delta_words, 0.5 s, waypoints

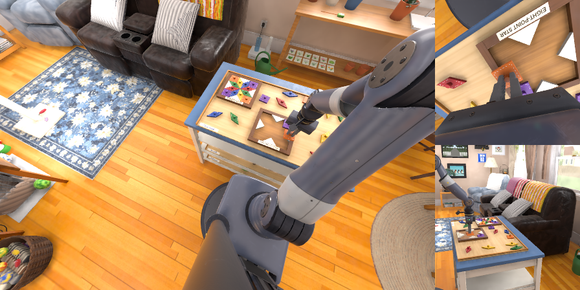R 357 618 338, 1 100 -1, -82 1 57, 13. Base. Head 25 66. Camera 693, 0 91 41, 100 0 0

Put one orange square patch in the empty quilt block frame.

R left 29 down 9 near 34 cw 4 close 13 B500500500 E500499
